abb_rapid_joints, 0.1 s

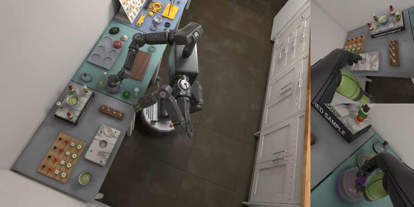R joints 78 2 -99 77 42 -74 92, 537 76 64, 1 3 -100, 100 -9 1, 13, tips 14 31 123, 24 59 125, 6 59 124, -10 43 56, -22 42 51. L joints 104 93 -52 133 -83 104 -131, 288 368 387, 0 -1 -100, -98 -20 0, 96, tips 15 12 123, 21 -106 124, 4 -106 125, -13 -107 122, -28 -104 102. Torso joints 430. Base. Camera 354 901 1593, -10 -41 -91, -99 -2 12
T_ROB_R: MoveAbsJ [78.2,2.0,-99.4,77.2,42.3,-74.4,92.5], vmax, fine, tool0;
T_ROB_R: g_MoveTo 13.1;
T_ROB_R: Set_thumb [13.9,30.9,123.3];
T_ROB_R: Set_index [23.7,58.9,124.8];
T_ROB_R: Set_middle [5.5,59.1,124.3];
T_ROB_R: Set_ring [-9.9,42.9,55.8];
T_ROB_R: Set_little [-21.8,41.7,50.7];
T_ROB_L: MoveAbsJ [103.7,93.2,-52.1,132.7,-83.5,104.4,-130.8], vmax, fine, tool0;
T_ROB_L: g_MoveTo 96.0;
T_ROB_L: Set_thumb [15.0,12.0,123.1];
T_ROB_L: Set_index [21.1,-105.7,124.2];
T_ROB_L: Set_middle [4.0,-106.2,125.3];
T_ROB_L: Set_ring [-12.6,-106.9,121.5];
T_ROB_L: Set_little [-28.2,-104.4,102.2];
Set_torso [430.3];
Set_base [0.0,0.0,0.0];

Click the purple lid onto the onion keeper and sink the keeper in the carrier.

T_ROB_R: MoveAbsJ [80.1,3.0,-100.1,79.2,44.4,-75.2,92.8], vmax, fine, tool0;
T_ROB_R: g_MoveTo 0.0;
T_ROB_R: Set_thumb [16.4,51.7,116.8];
T_ROB_R: Set_index [21.7,49.6,121.4];
T_ROB_R: Set_middle [5.3,51.0,120.8];
T_ROB_R: Set_ring [-10.0,43.1,55.7];
T_ROB_R: Set_little [-21.1,40.9,51.3];
T_ROB_L: MoveAbsJ [103.9,93.0,-51.9,132.7,-83.3,104.8,-130.7], vmax, fine, tool0;
Set_base [0.1,0.2,0.0];
